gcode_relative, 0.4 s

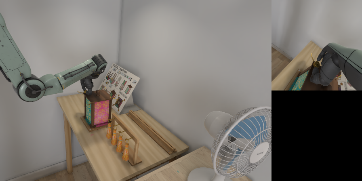R 459 313 194, 0 4 -100, -25 97 4, 17, tips 22 31 129, 23 81 131, 8 52 89, -14 49 80. Base. Camera 340 -715 660, 37 84 -39, 93 -36 10

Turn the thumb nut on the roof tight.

G91 G1 X0.0 Y0.3 Z-1.4 A0.4 B0.0 C12.1 S2.8
M100 (thumb) 0.2 3.6 -0.2
M100 (index) 0.8 -5.3 -0.3
